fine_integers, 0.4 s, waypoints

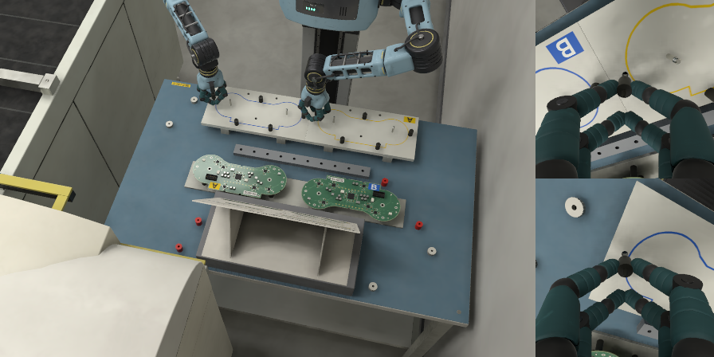R 366 -325 81, 0 0 -100, -43 90 0, 9, tips 18 -12 130, 19 13 131, -19 6 128, -19 -6 128. L 364 16 82, -1 0 -100, 42 91 0, 8, tips 18 12 130, 19 -13 130, -19 -5 127, -19 5 127. Base. Camera 1445 155 1526, -49 -14 -86, -23 97 -3
36597,-32507,8140,6954,-30601,-60,870,1827,-1186,13028,1857,1304,13054,-1857,558,12812,-1857,-560,12812,36370,1615,8153,-6733,-30625,-26,835,1808,1181,12980,1857,-1274,13046,-1857,-490,12720,-1857,543,12718,0,0,0

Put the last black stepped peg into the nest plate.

36554,-32551,6281,6939,-30622,-48,0,1829,18,12526,1757,-696,12054,-1857,-545,12213,-1857,543,12213,36344,1710,6340,-6604,-30727,-6,0,1813,-621,12082,1857,1626,11347,-1857,1414,11520,-1857,-1360,11605,-10,0,0
